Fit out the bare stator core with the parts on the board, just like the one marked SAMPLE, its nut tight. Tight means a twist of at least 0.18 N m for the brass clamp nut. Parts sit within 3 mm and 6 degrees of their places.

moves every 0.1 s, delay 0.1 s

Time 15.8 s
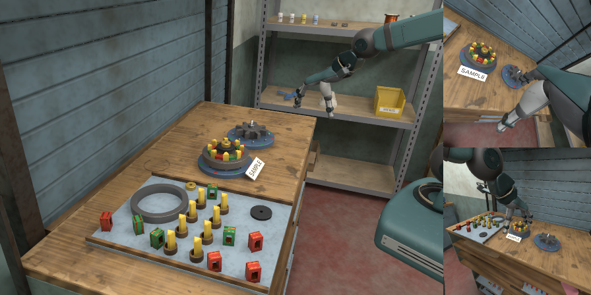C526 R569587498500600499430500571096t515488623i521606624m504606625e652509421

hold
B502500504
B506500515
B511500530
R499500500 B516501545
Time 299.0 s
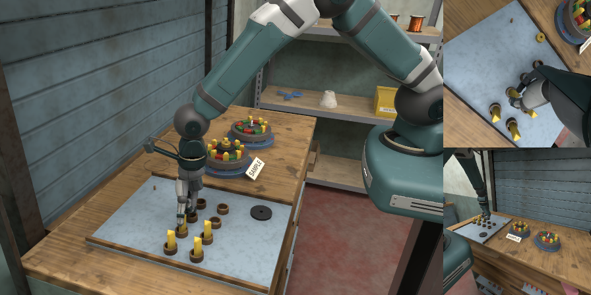C526 R481624412486580441518560578000t515541623i518562608m506543574e549503430

hold
R500497500
R500491500
R500480500
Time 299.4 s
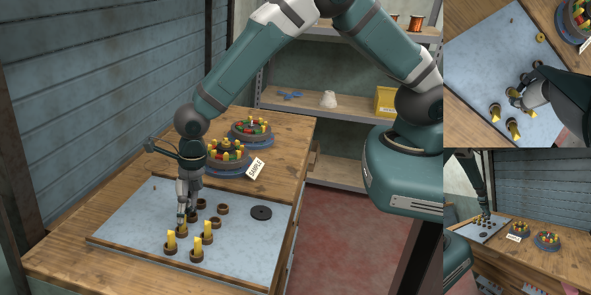C526 R481623412486580441518560578000t516542623i518564608m506543574e549502430

R501469501
R502458507500498500500
R504455517500496500500
R509469538500492500500
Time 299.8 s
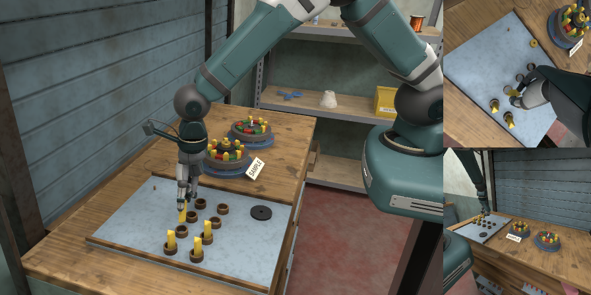C526 R481611413487580441517560578000t516542623i517565609m506543574e555496431

R513487557500488499500
R515497567500485499500
R517500568500485500500
R517501567500485500500
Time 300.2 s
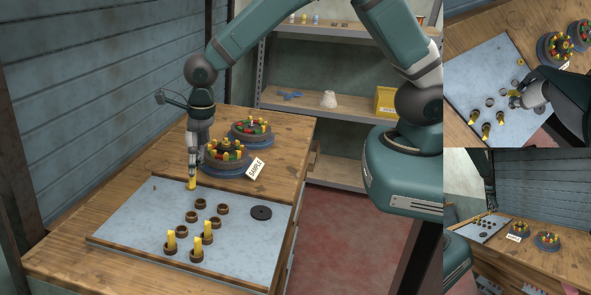C526 R486603435497580440504560580000t516542623i517565609m506543574e561490441

R517500567500485500500
R516500568500485500500
R516500568500486500500
R517501568500486500500
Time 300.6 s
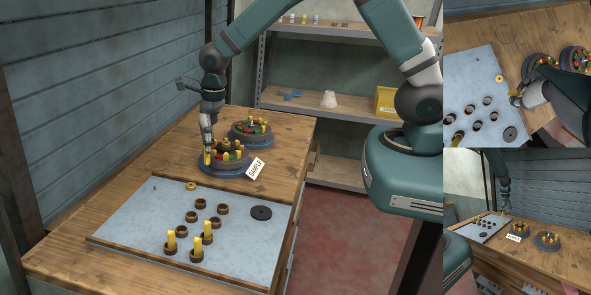C526 R494603463510580441487560579000t516542623i517565609m506543574e564489454

R517501568500485500500
R517501568500485500500
R516500567500485500500
R516500567500485500500
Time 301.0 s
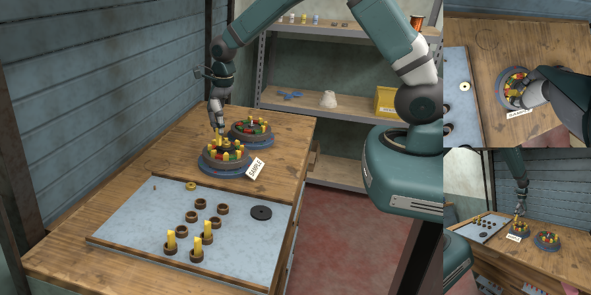C526 R502603493522580444470560574000t516542623i517565609m506543574e565492467

R516500567500485500500
R517501566500485500500
R517501567500485501500
R517500567500485501500
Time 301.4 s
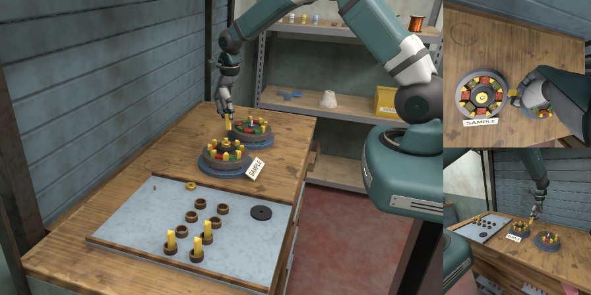C526 R509603522534579450455561566000t516542623i517565609m506543574e566499481

R516500565500486500500
R515503559500487500500
R513508549501489501500
R508514530501493501500
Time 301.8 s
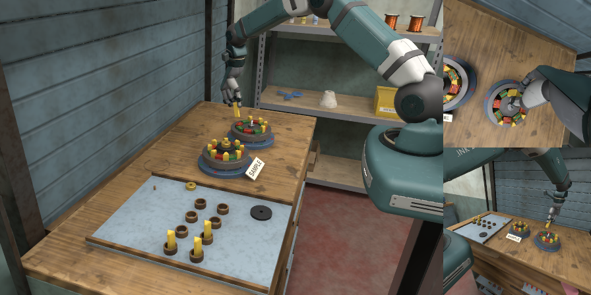C526 R516603550544579458443561555000t516542623i517565609m506543574e566512495

R503516512
R500511502
R500504500500500500500
hold
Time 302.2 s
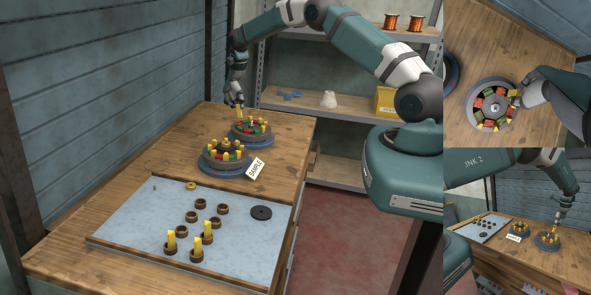C526 R518609558546580461439560551000t516542623i517565609m506543574e566519500

hold
hold
R498503500
R498507500
R499508499
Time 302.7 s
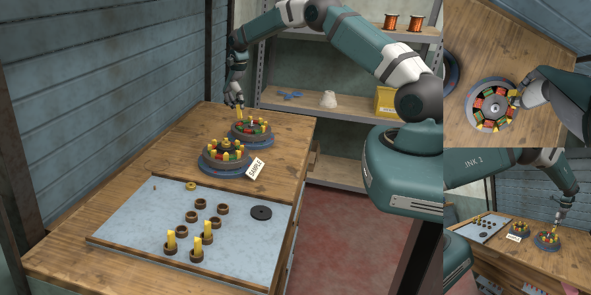C526 R518609558546580461439560551000t516542623i517565609m506543574e566520501

R502506498
R504504496
R505504495
R505505495
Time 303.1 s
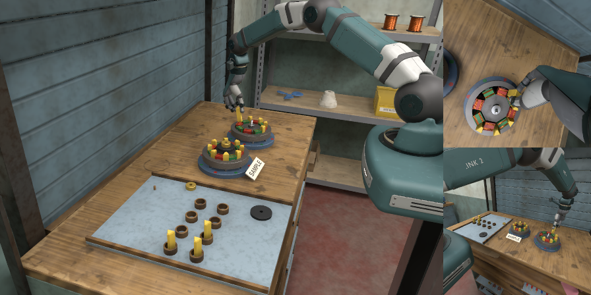C526 R519612557546580461439560551000t516542623i517565609m506543574e566520501

R505507496
R504509497
R502511498
R501512498
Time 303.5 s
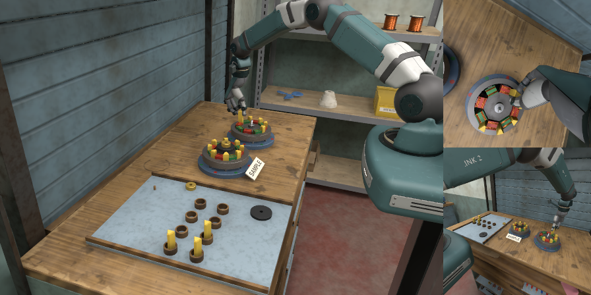C526 R521615555546580461439560552000t516542623i518564608m506543574e566519500

R501512498
R502510498
R503507498
hold
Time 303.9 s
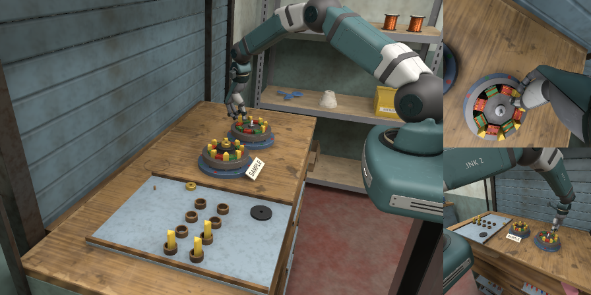C526 R521619555546580461439560552000t516542623i518564608m506543574e566520501

R502502499t511511496
Rt515510495
hold
Rt512488502i500499500
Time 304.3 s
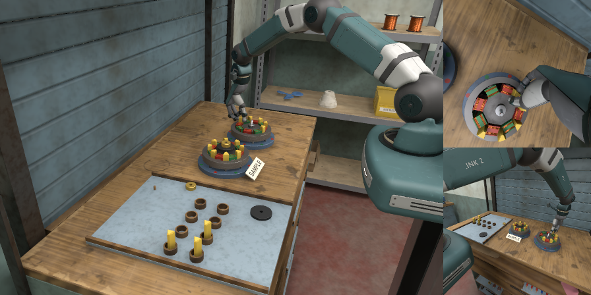C526 R521620555546580461439560552000t522542623i518564607m506543574e566520501

Rt504475503
Rt496474504i500500499
R500500499t489480501
Rt489495500
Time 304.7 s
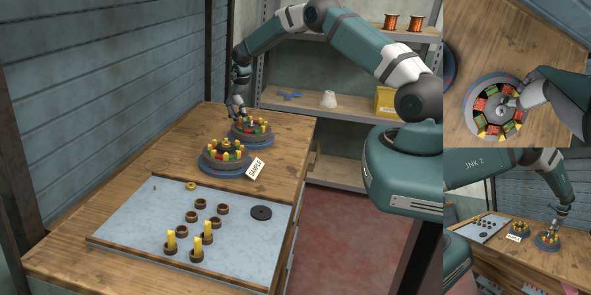C526 R522620555546580461439560552013t532526625i518564607m506543574e566520501

Rt493501500
Rt497504500
hold
Rt499502500
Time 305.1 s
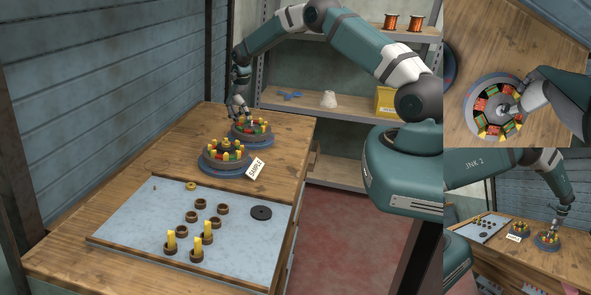C526 R521620555546580461439560551017t521522625i518564607m506543574e566521501

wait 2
R498499502t497493495i500501501
R495496504t496493486
R496486504t496494482
R497476499t498498486
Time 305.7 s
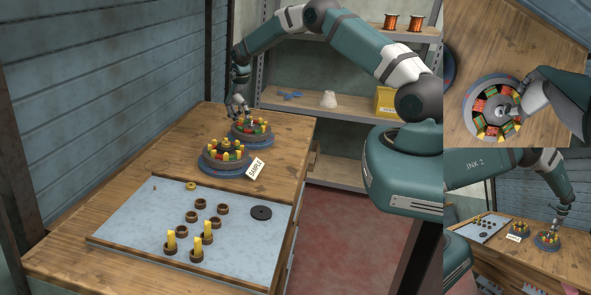C526 R520620556546580461439560551019t519520621i518564608m506543574e566521501

R496473481500504500500t499504493
R494478462500509500500t501508498
R492487446500512500500t501512499
R491495438500514500500t501512500
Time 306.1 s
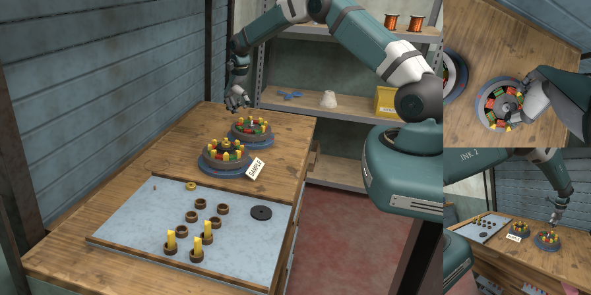C526 R519610548543580459442560555018t517521607i518565608m506543574e567512496

R490499435500515500500t500502500i500497499
R490500435500515500500t500504497i502490495m500500497
R490500435499515499500t500500499i500495500m500501500
R490500435499515499500t500502500i500498501
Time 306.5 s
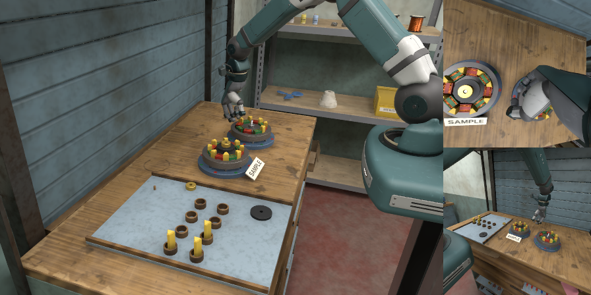C526 R514609521533580451455559567008t517530606i518562607m506543574e567499481

R490500435500515500500t500502501m500500502
R490499435500515500500t500502499i500497499m500500501
R490499435500514500500t501509496i502491495m500500497
R490500435500514500500t500501500i500499500m500500499
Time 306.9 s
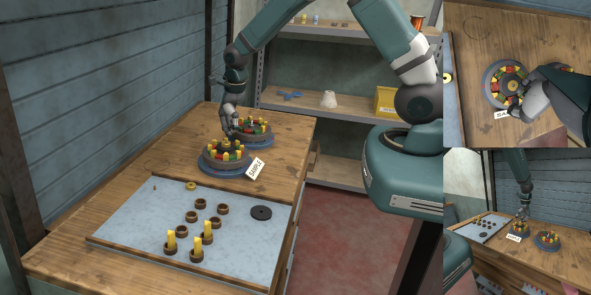C526 R510609492522580444471560575004t517533606i518559608m506544574e567491468

R490500434500515499500t500500502i499503502m500500501
R490500434500515499500i499506503m500500502
R490500435500515500500
R490500435500515500500
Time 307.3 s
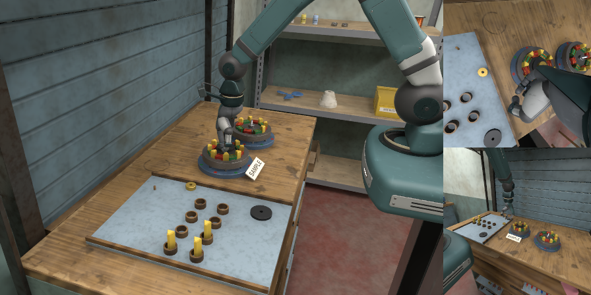C526 R505609464509580441487560579001t518535606i518559608m507544574e567487454

R490499435500515500500
R490499435500515500500
R489500434500515500500
R489501436500514500500
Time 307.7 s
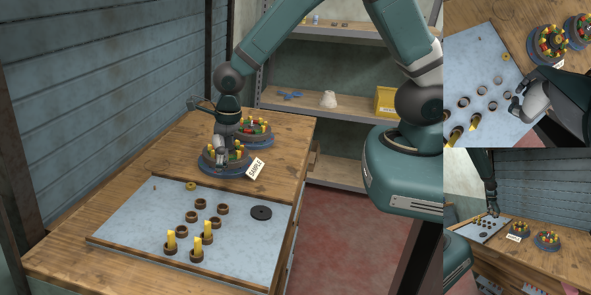C526 R501609436496580440505560580002t518534607i518560608m507544574e567486442

R491503443500513500500
R492506453500511500500
R494511472500506500500
R497514488500502500500
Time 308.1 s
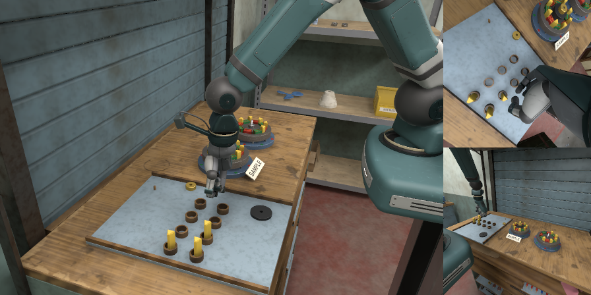C526 R497610411485580442521560577002t518534607i518560608m507544574e564489431

R499510498
hold
hold
hold
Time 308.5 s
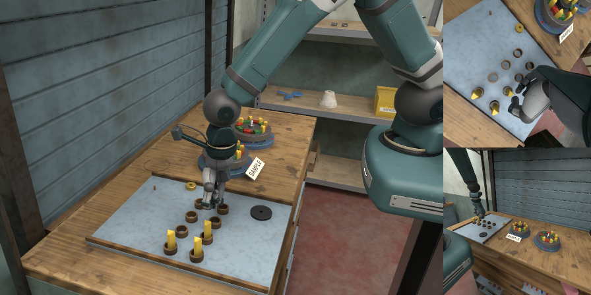C526 R496614408484580442522560577002t518534607i518560608m507544574e561491429

R499500500
Rt500498508
Rt500503509
Rt500502509
Rt499500507
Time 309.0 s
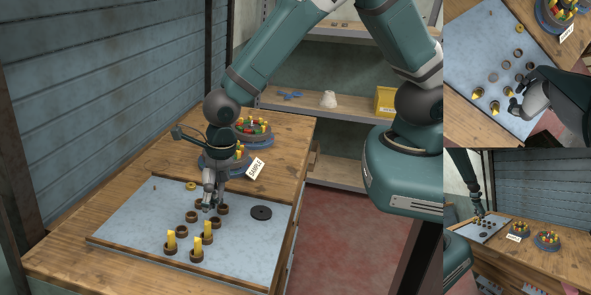C526 R496614408484580442522560577003t517534614i518560608m507544574e561491429

Rt499497505
Rt499496505
Rt499496503
Rt499497503
Rt499497502
hold
Rt500498501
Rt500498501
hold
R500501500500501500500
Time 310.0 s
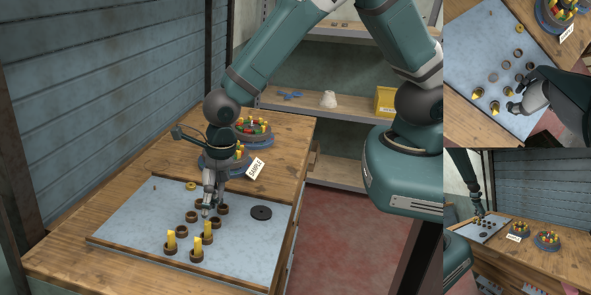C526 R496614408484580442522560577009t516527624i518560608m507544574e561491429

R500507499500502500500
R500514498500504500500
R499519499500504500500
R500520499500503500500
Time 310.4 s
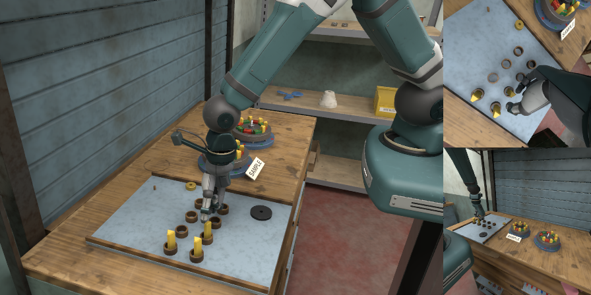C526 R496618408481580443525560576010t516527624i518560608m507544574e560492428

R499515498
R499509498
R500504499
hold
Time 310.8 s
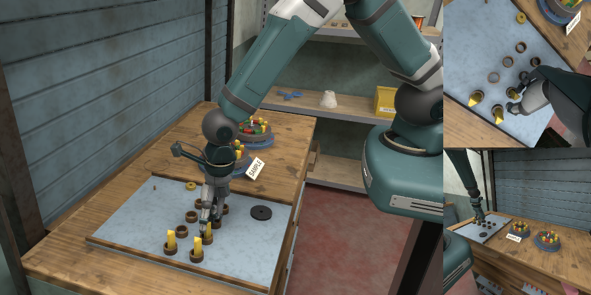C526 R495624407480580443526560575010t516527624i518560608m507544574e556496427

R500500500
hold
Rt500487500
Rt500502500
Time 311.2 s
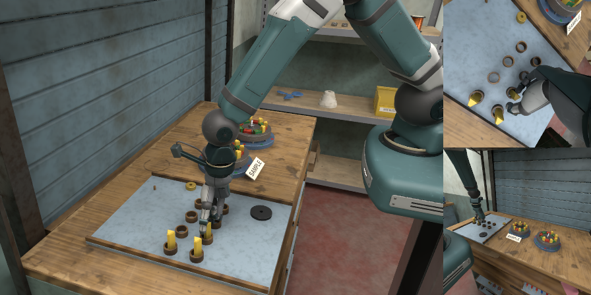C526 R495624407480580443526560575010t516526624i518560608m507544574e556496427

Rt501519498
hold
hold
Rt500511498
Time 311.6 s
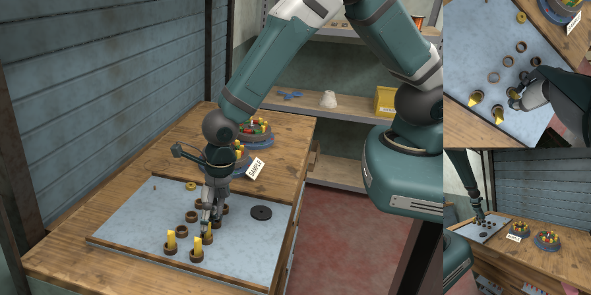C526 R495624407480580443526560575000t516537624i518560608m507544574e556496427

Rt501516495
Rt500516494
hold
Rt503512495
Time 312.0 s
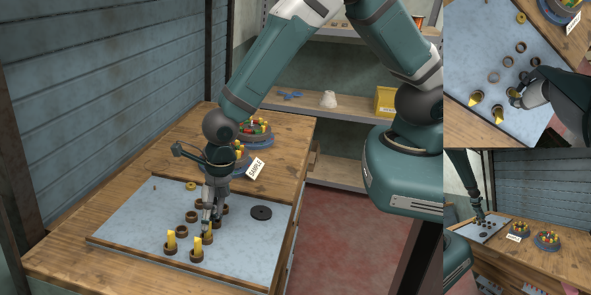C526 R495624407480580443526560575000t515541623i518563608m507544574e556496427

hold
hold
R500498499
R500492499
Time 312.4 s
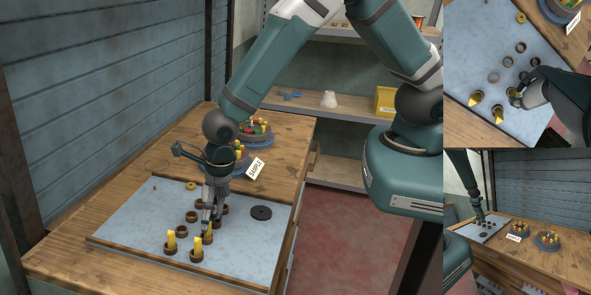C526 R495624407480580443526560575000t516541623i518563608m507544574e556496427

R500481500
R501471501
R501460505500498500500
R501456512500495500500
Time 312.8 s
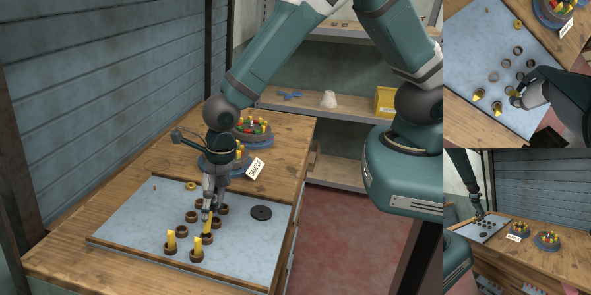C526 R496614407480580443526560575000t516542623i518564609m507544574e560492428

R503467533500487500500
R506485554500478500500
R506496566500474500500
R507499567500473500500
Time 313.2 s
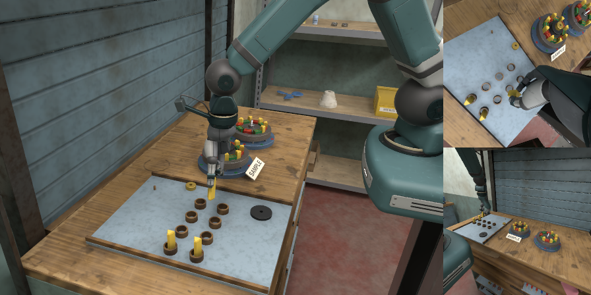C526 R498603424494580440508560579000t516542623i518565609m507544574e568485436

R507500567500473500500
R507501567500473500500
R507501567500472500500
R507501566500472500500
